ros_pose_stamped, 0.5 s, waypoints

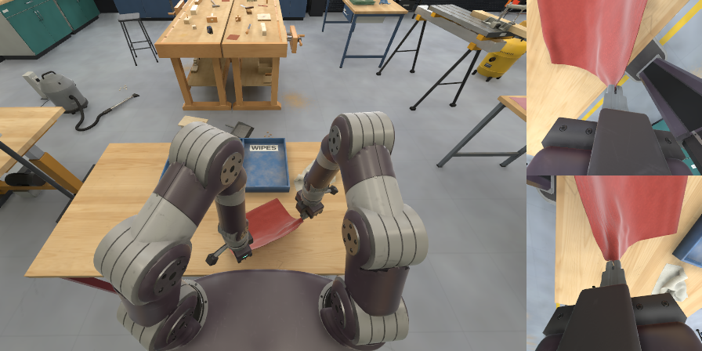R 390 -162 961, 1 0 -100, 86 51 1, 2. L 242 77 962, 0 0 -100, -86 -51 0, 2. Base. Head 0 52. Camera 17 -1 1689, 61 0 -79, 0 -100 0
right_pose: {position: {x: 0.3897, y: -0.1617, z: 0.9606}, orientation: {x: 0.496, y: 0.868, z: 0.003, w: 0.005}}
right_gripper: {position: 0.0016}
left_pose: {position: {x: 0.2424, y: 0.0774, z: 0.9616}, orientation: {x: -0.868, y: 0.497, z: 0.002, w: 0.001}}
left_gripper: {position: 0.0019}
base: {forward: 0.0000, left: 0.0000, turn_left: 0.000}
head: {pan: 0.000, tilt: 0.909}

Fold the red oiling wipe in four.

right_pose: {position: {x: 0.4079, y: -0.1496, z: 0.9527}, orientation: {x: 0.495, y: 0.869, z: 0.003, w: 0.005}}
right_gripper: {position: 0.0000}
left_pose: {position: {x: 0.2611, y: 0.0883, z: 0.9540}, orientation: {x: -0.867, y: 0.498, z: -0.001, w: -0.005}}
left_gripper: {position: 0.0000}
base: {forward: -0.0005, left: -0.0004, turn_left: 0.000}
